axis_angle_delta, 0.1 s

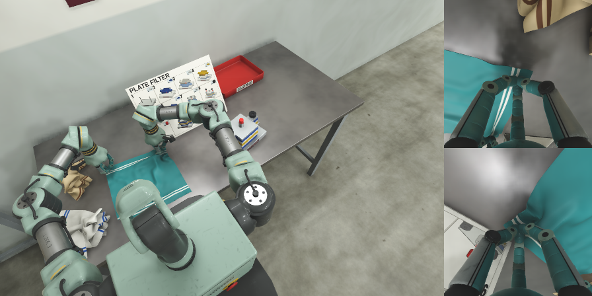R 588 -95 24, 0 0 -100, -13 99 0, 0, tips 0 -3 147, 6 5 147, -5 6 147. L 632 155 23, 0 0 -100, 75 66 0, 0, tips 0 5 146, 5 -3 146, -5 -4 146. Base. Camera -112 -46 913, 50 -27 -82, -54 -84 -5

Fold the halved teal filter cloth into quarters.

right position: -0.1 0.0 2.8; rotation: 0.00 0.01 1.00 9.0; gripper: 5.2; thumb: 0.0 3.2 -2.5; index: -3.7 -2.2 -3.8; middle: 3.6 -2.4 -4.0
left position: -0.5 0.1 2.8; rotation: -0.01 0.13 0.99 0.5; gripper: 4.7; thumb: 0.0 -2.9 -2.2; index: -3.5 2.0 -3.5; middle: 3.5 2.2 -3.7
base: 0.0 0.0 0.0
